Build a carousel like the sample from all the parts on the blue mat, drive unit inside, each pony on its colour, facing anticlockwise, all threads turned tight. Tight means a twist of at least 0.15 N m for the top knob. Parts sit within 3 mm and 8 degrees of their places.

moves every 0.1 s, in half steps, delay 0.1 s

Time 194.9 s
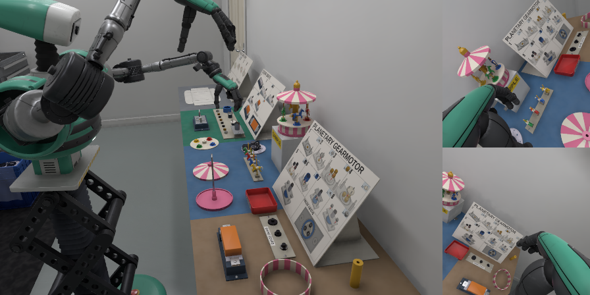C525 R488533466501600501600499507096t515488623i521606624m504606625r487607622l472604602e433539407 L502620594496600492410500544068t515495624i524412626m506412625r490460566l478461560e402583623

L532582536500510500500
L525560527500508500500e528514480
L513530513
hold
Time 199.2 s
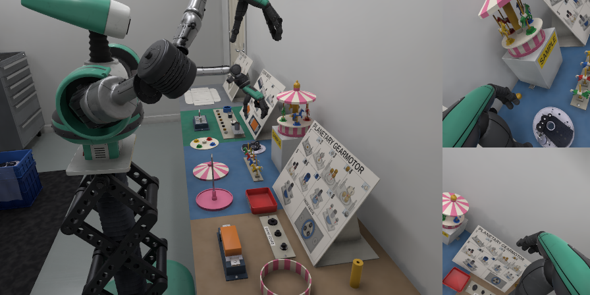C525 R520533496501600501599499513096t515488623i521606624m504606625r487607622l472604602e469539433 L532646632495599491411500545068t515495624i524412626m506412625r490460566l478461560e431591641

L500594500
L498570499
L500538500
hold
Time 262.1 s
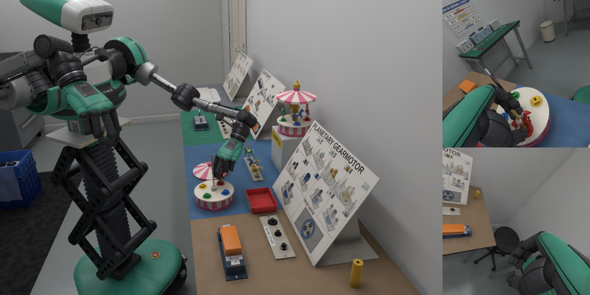C525 R430576430500600500579500439013t515533624i524561626m506561625r490540566l479539560e332556454 L491657529478597505549506587021t515471625i523435626m506436625r490459562l478460555e458605604

Lr500500502
Lr500500502l500500502
Lr500500502
L500492500r500500502l500500502
L499472502
L501446503
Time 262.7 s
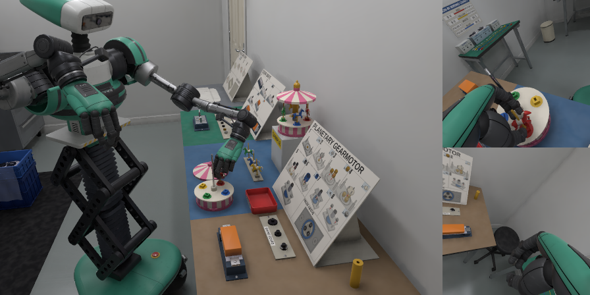C525 R430576430500600500579500439013t515533624i524561626m506561625r490540566l479539560e332556454 L491656529477597505549506587021t515471625i523435626m506436625r490460565l478460558e458605604

L505422504500496500500e517482518
L520414511500490500500t500501500i500499500m500498500e520476523
L548424526501478498500l501501501
L572446538499466497500t500501500
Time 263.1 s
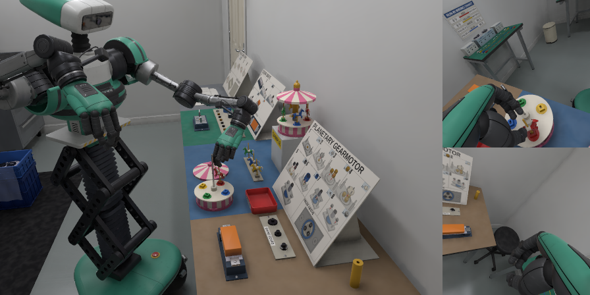C525 R430576430500600500579500439013t515533624i524561626m506561625r490540566l479539560e332556454 L493641531478597504545506589022t515472625i523434626m506435625r490460566l478460559e462601609

L580480550499460496500
L577510555499460496500
L574534558499460496500
L571548559499460496500
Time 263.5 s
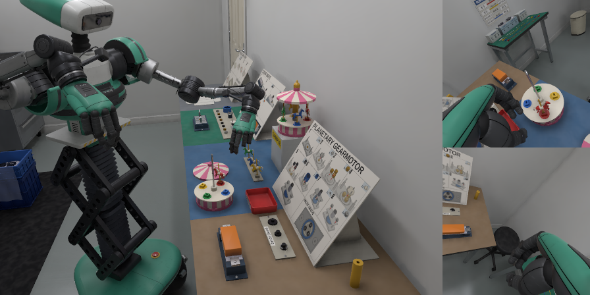C525 R430576430500600500579500439013t515533624i524561626m506561625r490540566l479539560e332556454 L510638540480598498519506598023t515472625i523434626m506434625r490460566l479461560e463601618

L571554559501460496500
L567550558502464494500
L558534547499472496500
L543520535501482496500
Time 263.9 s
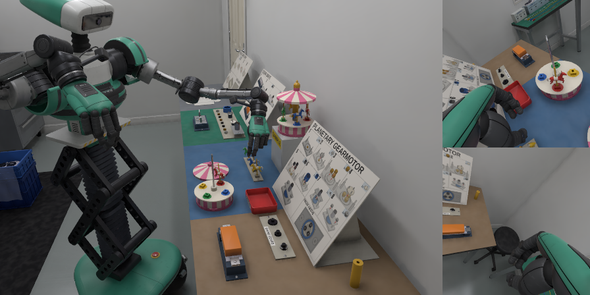C525 R430576430500600500579500439013t515533624i524561626m506561625r490540566l479539560e332556454 L524648552484599494492505600023t515472625i523434626m506434625r490460566l479461560e462603623

L522508516501490498500
L507502504
hold
hold
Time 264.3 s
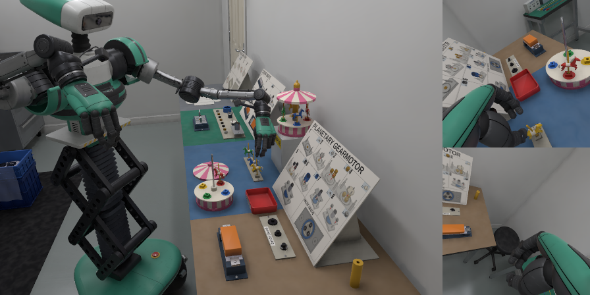C525 R430576430500600500579500439013t515533624i524561626m506561625r490540566l479539560e332556454 L528650555485599493486505599023t515472625i523434626m506434625r490460566l479461560e462603623

L495522503
L492546504
L493564502
L498564499
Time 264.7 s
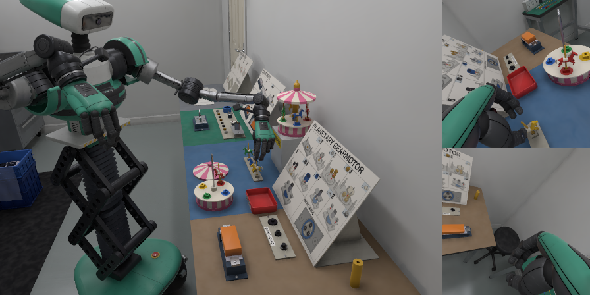C525 R430576430500600500579500439013t515533624i524561626m506561625r490540566l479539560e332556454 L527658556485599493486505599023t515472625i523434626m506434625r490460566l479461560e461605622

L500556500
L500540500
L500520500
hold
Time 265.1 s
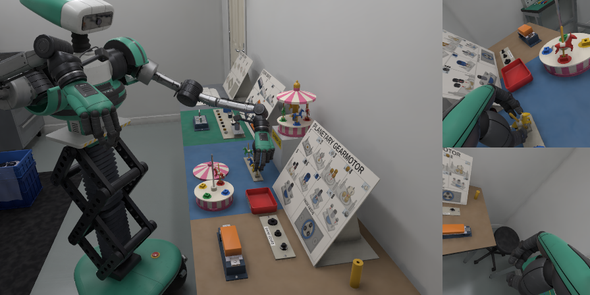C525 R430576430500600500579500439013t515533624i524561626m506561625r490540566l479539560e332556454 L527667556485599493486505599023t515472625i523434626m506434625r490460566l479461560e461606619

hold
hold
Lt500496500i500504500m500502500
Lt500494500i500506500m500505500
Li500506500
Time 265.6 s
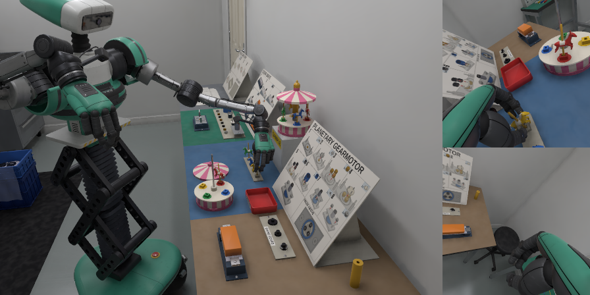C525 R430576430500600500579500439013t515533624i524561626m506561625r490540566l479539560e332556454 L527667556485599493486505599018t515469625i523437626m506436625r490460566l479461560e460606619

Lt500495500i500507500m500505500
Lt500495500i500507500m500505500
Lt501500500i500502499m500505500
Lt501496499i500504499m500501500
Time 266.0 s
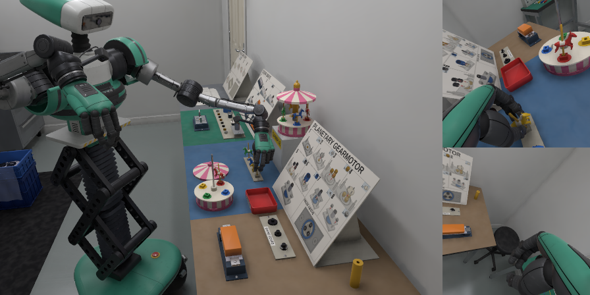C525 R430576430500600500579500439013t515533624i524561626m506561625r490540566l479539560e332556454 L527667556485599493486505599011t515467625i524442627m506441626r490460566l479461560e461606619

Lt501490497i499506498m500502499r500500499l500500499
Lt501483495i499508498m500503498r500500497l500500497
Lt501483494i498509496m500505497l501500497
Lt501483494i498511496m500507496r500500497
